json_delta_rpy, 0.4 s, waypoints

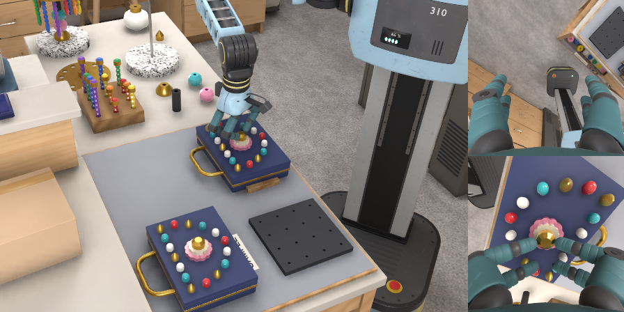R 403 -312 73, 0 1 -100, 98 -19 0, 21, tips 19 -18 109, 19 19 109, -19 18 109, -19 -18 109. L 474 234 343, 0 0 -100, 0 -100 0, 112, tips 19 66 131, 19 -66 131, -19 -66 131, -19 66 131. Base. Camera 1408 128 920, -71 -31 -64, -42 90 3

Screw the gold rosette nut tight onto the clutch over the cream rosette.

{"right": {"position": {"x": 0.2, "y": -0.1, "z": 0.1}, "rotation": {"roll": -0.1, "pitch": -0.1, "yaw": 0.6}, "grip": 0.10, "thumb": {"thumb_x": 0.0, "thumb_y": 5.0, "thumb_z": 0.0}, "index": {"index_x": 0.0, "index_y": -5.0, "index_z": 0.0}, "middle": {"middle_x": 0.0, "middle_y": -5.0, "middle_z": 0.0}, "ring": {"ring_x": 0.0, "ring_y": 5.0, "ring_z": 0.0}}, "left": {"position": {"x": -0.3, "y": -0.1, "z": 0.0}}, "base": {"forward": -0.3, "left": 0.0, "turn_left": 0.0}}
